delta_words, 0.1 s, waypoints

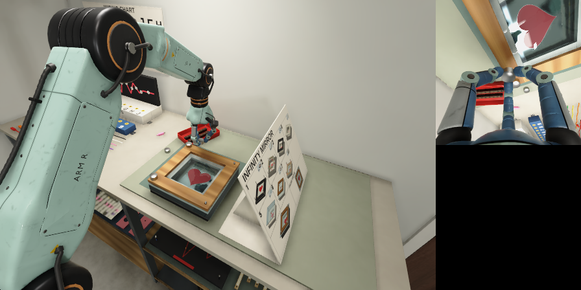R -53 466 637, 0 100 0, -99 0 -11, 21, tips 0 -18 146, 17 9 146, -15 9 146. Base. Camera 1445, 2 61 79, 100 -3 0

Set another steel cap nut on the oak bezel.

R right 27 near 13 ccw 9 close 14t500510496i486492493m512493494 B500500500
